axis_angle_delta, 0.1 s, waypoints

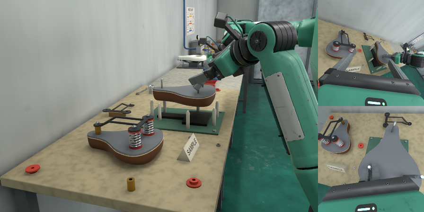R 537 45 162, 59 25 -77, 38 -92 0, 7. L 440 314 284, 73 -55 -39, -39 -82 42, 110. Base. Camera 283 1029 414, 37 -88 -31, -93 -38 -3

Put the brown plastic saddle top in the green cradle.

right position: -0.1 0.0 -3.1; rotation: -0.66 -0.75 -0.02 0.5; gripper: 0.0
left position: 0.0 0.0 0.0; rotation: 0.71 -0.70 -0.02 0.1
base: -0.1 0.0 -0.1
